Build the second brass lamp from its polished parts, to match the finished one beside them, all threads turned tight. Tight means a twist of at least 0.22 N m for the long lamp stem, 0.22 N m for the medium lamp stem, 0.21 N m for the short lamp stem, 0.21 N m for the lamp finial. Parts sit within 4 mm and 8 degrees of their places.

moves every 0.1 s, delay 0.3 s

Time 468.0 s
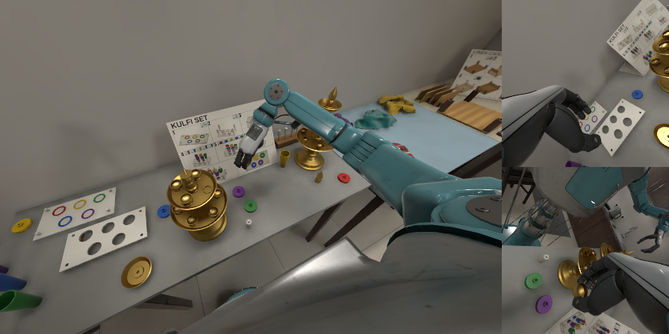C549 R496596342480597512449500414023t514527624i525566626m507566625e571569324 L383569274500600500524500403042t515482624i524425626m506425625e376535181 E474549

R466486464500481500500e462493505
R467496465500484500500e468490504
R471503468500487500500e473493501
R479506476499491500500e480499498
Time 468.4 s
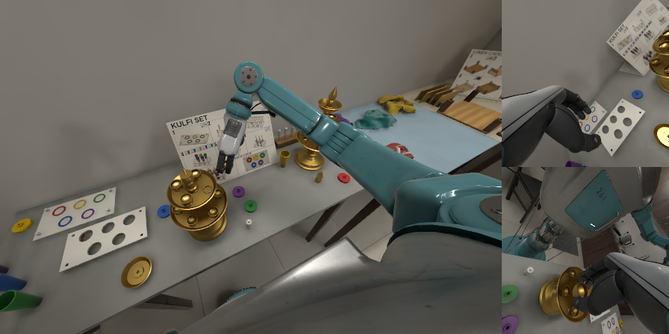C549 R480586325477597505480500402023t514527624i525566626m507566625e555566327 L383568274500600499524499403042t515482624i524425626m506425625e376535181 E474549

R487505485499495501500
R494503494
hold
hold
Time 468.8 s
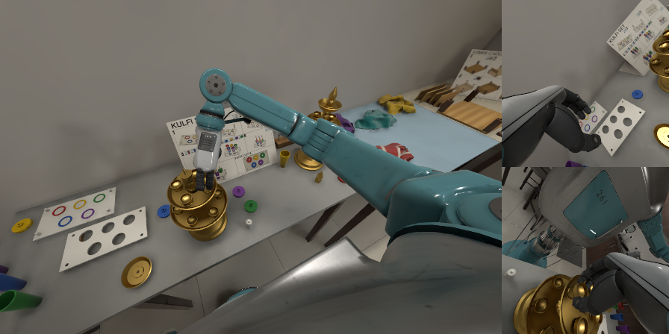C549 R472588316477597502492500400023t514527624i525566626m507566625e546565327 L383569274500600500524500403042t515482624i524425626m506425625e376535181 E474549

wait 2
R500503500t503511498
R500506501
R500508501
R500508501
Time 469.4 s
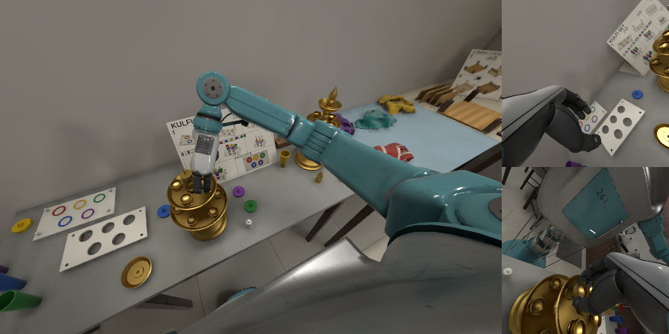C549 R472589315476597502492500400023t515527624i525566626m507566625e546565327 L383569274500600500524500403042t515482624i524425626m506425625e376535181 E474549

R500507500
R500505500
R500503500
hold
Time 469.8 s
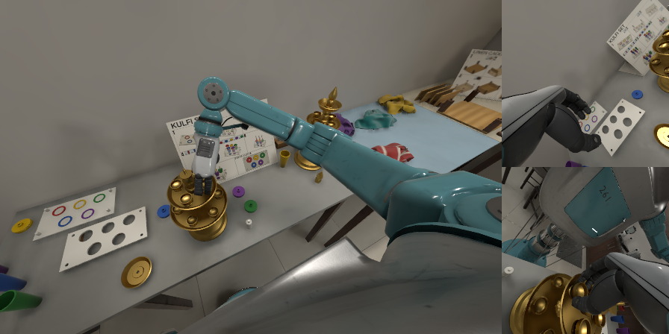C549 R472592316476597502492500400024t515527625i525566626m507566625e546567326 L383569274500600500524500403042t515482624i524425626m506425625e376535181 E474549

hold
hold
Rt501506499i499496499m500498499 Lt500505500i500495500m500494500
Rt500501500i500499500m500499500 Lt500511500i500489500m500489500
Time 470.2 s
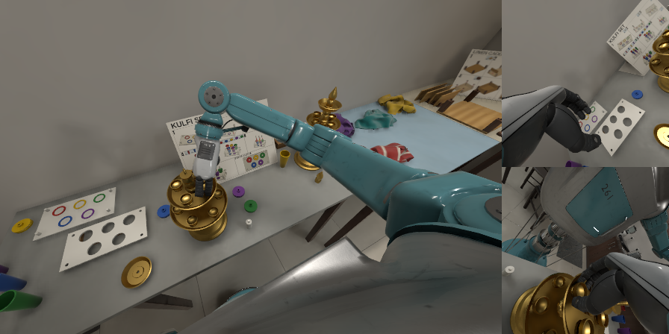C549 R472593316476597502492500400023t515527625i525566626m507566625e546567326 L383569274500600500524500403042t515482624i524425626m506425625e376535181 E474549

Rt500499500i500501500m500501500 Lt500516500i500485500m500485500
Rt500499500i500502500m500502500 Lt500518500i500483500m500483500
Rt500498500i500502500m500503500 Lt500517500i500486500m500482500
Rt500497500i500503500m500503500 Lt500515498i500488499m500485500
Rt500493499i499508499m500508500 Li500492498
